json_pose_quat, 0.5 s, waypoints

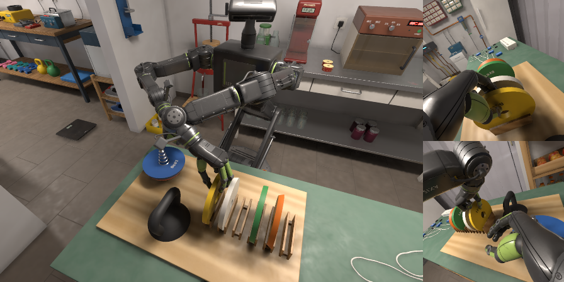R 509 25 143, -20 87 -45, 97 23 1, 12, tips 15 33 125, 23 60 125, 6 60 125, -10 40 66, -21 39 60. L 638 212 144, 20 29 -93, 23 -94 -24, 19, tips 15 -29 124, 24 -64 126, 6 -63 125, -10 -40 66, -21 -39 60. Base. Camera 941 396 637, -62 -41 -67, -54 84 -1
{"right": {"position": [0.509, 0.025, 0.143], "rotation": [0.408, -0.525, -0.671, -0.329], "gripper": 0.012, "thumb": [0.015, 0.033, 0.125], "index": [0.023, 0.060, 0.125], "middle": [0.006, 0.060, 0.125], "ring": [-0.010, 0.040, 0.066], "little": [-0.021, 0.039, 0.060]}, "left": {"position": [0.638, 0.212, 0.144], "rotation": [0.136, -0.978, -0.100, -0.118], "gripper": 0.019, "thumb": [0.015, -0.029, 0.124], "index": [0.024, -0.064, 0.126], "middle": [0.006, -0.063, 0.125], "ring": [-0.010, -0.040, 0.066], "little": [-0.021, -0.039, 0.060]}, "base": [0.000, 0.000, 0.000]}

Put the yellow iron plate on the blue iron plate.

{"right": {"gripper": 0.050, "thumb": [0.015, 0.012, 0.124], "index": [0.023, 0.081, 0.125], "middle": [0.006, 0.081, 0.125], "little": [-0.021, 0.039, 0.059]}, "left": {"position": [0.638, 0.213, 0.144], "rotation": [0.135, -0.979, -0.100, -0.119], "gripper": 0.009, "thumb": [0.015, -0.034, 0.124], "index": [0.024, -0.056, 0.125], "middle": [0.007, -0.059, 0.126], "ring": [-0.010, -0.040, 0.065], "little": [-0.021, -0.039, 0.059]}}
